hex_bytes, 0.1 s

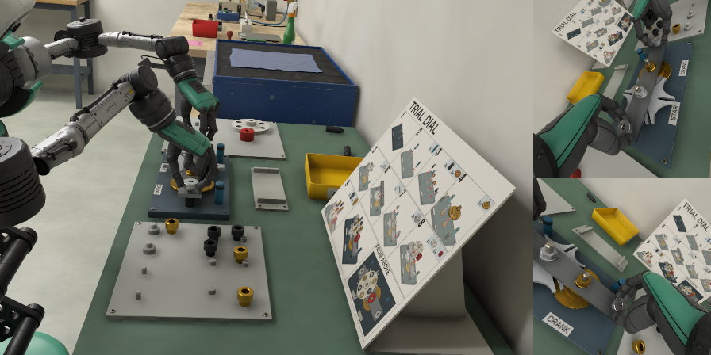R -113 444 972, -1 100 2, 98 0 18, 22, tips 14 28 124, 24 65 125, 6 65 125, -10 43 56, -22 42 51. L -132 443 1227, 0 100 1, -80 -1 60, 22, tips 15 -28 124, 24 -65 126, 6 -66 125, -10 -41 57, -22 -41 52. Base. Camera 505, 3 40 92, 100 -9 0

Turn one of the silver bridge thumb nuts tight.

8097FE804800804A4DEB28008008008008008008008008008008008008008008007F68048008007FDA60ED3800800800800800800800800800800800800800800800800800800
